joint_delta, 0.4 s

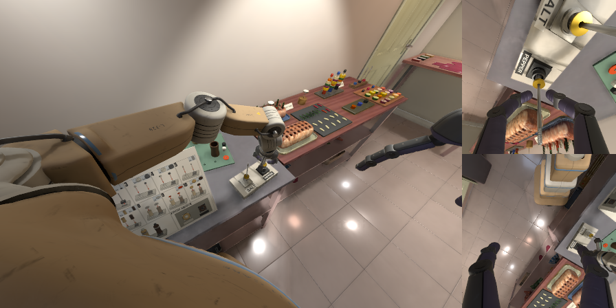R joints 135 15 -109 92 -84 43 72, 375 -167 438, 0 0 -100, 0 100 0, 126, tips 0 -74 146, 0 74 147. L joints 81 -2 -109 45 -58 -13 56, 561 130 117, 38 5 -93, -13 99 1, 21, tips 0 19 146, 0 -18 146. Torso joints 671. Base. Head 30 48. Camera 85 38 678, 58 33 -75, 50 -87 0

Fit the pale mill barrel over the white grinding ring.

R499501501502501498502500 L589669543802403472611516t500509500i500491500 T501 B500500500
